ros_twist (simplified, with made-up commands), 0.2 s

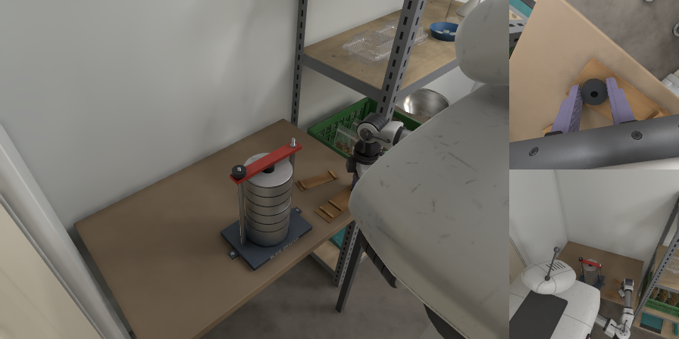R 530 -312 19, 0 1 -100, -79 62 1, 31. Base. Camera 116 394 809, 58 -44 -68, -62 -79 -2

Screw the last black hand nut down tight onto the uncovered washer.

twist: {linear: {x: 0.000, y: 0.000, z: 0.000}, angular: {x: 0.00, y: 0.00, z: 0.00}}
gripper: {position: 0.000}
cmd_vel: {linear: {x: 0.000, y: 0.000}, angular: {z: 0.00}}
